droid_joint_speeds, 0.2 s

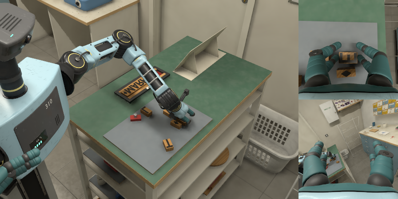R joints 27 53 42 128 -70 82 -70, 368 -274 550, 66 75 -10, 68 -65 -34, 112, tips 19 -66 131, 19 66 131, -19 66 131, -19 -66 131. L joints 53 81 -82 106 -141 73 21, 427 519 42, 20 53 -82, 94 -35 0, 33, tips 18 26 130, 19 -24 130, -19 -31 131, -19 31 131. Torso joints 782. Base. Camera 659 -486 1032, -28 70 -66, 93 37 0

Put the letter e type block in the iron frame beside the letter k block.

[0.00, 0.00, 0.00, 0.00, 0.00, 0.00, 0.00, 0.00, 0.000, 0.000, 0.000, 0.000, 0.000, 0.000, 0.000, 0.000, 0.000, 0.000, 0.000, 0.000, 0.04, 0.07, 0.04, 0.08, 0.05, 0.05, -0.04, 0.60, 0.000, 0.007, 0.002, 0.000, -0.010, 0.002, 0.000, -0.008, 0.003, 0.000, 0.007, 0.003, 0.000, 0.000, 0.000, 0.00]
